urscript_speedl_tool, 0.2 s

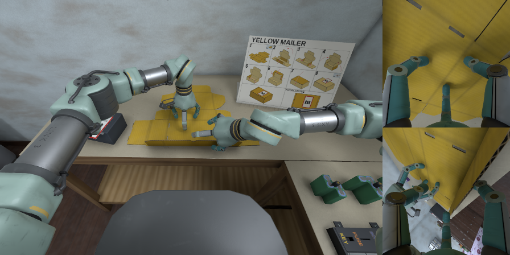R 54 439 362, -50 71 50, -36 35 -86, 87, tips 0 -48 147, 53 28 150, -40 24 146. L -27 498 494, 1 100 0, -86 1 51, 79, tips 0 47 147, 40 -23 146, -42 -24 146. Base. Head 0 48. Camera 515, 0 74 67, 100 0 0

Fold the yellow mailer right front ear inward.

speedl(in_tool([0.240, -0.076, -0.182, -0.12, -0.33, -0.24]), a=5) # right
rq_move(110) # right
set_thumb([0.000, 0.000, 0.000]) # right
set_index([-0.057, -0.015, -0.016]) # right
set_middle([0.000, 0.000, 0.000]) # right
speedl(in_tool([0.000, 0.000, 0.000, 0.00, 0.00, 0.00]), a=5) # left
rq_move(102) # left
set_thumb([0.000, 0.000, 0.000]) # left
set_index([0.000, 0.000, 0.000]) # left
set_middle([0.000, 0.000, 0.000]) # left
set_base([0.000, 0.000, 0.00])
set_head([0.00, 0.00])
